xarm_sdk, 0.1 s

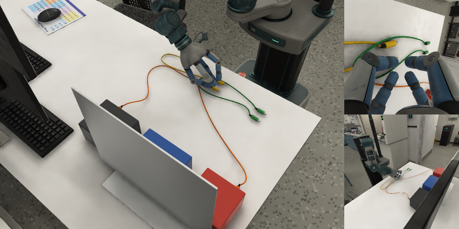R 523 47 49, -7 75 -66, 66 53 53, 24, tips 0 -21 157, 22 0 157, 0 22 158, -22 0 157. Camera 1213 536 994, -41 -42 -81, -68 73 -4
arm.set_servo_cartesian([522.8, 47.4, 49.0, 141.2, -32.2, 152.1])
arm.set_gripper_position(129)
arm.move_thumb(0.0, -21.5, 157.5)
arm.move_index(21.6, 0.0, 157.2)
arm.move_middle(0.0, 21.9, 157.6)
arm.move_ring(-21.7, 0.0, 157.4)

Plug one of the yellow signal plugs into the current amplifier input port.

arm.set_servo_cartesian([517.4, 55.2, 29.4, 137.7, -33.6, 154.0])
arm.set_gripper_position(128)
arm.move_thumb(0.0, -21.6, 157.6)
arm.move_index(21.7, 0.0, 157.1)
arm.move_middle(0.0, 21.7, 157.5)
arm.move_ring(-21.6, 0.0, 157.4)
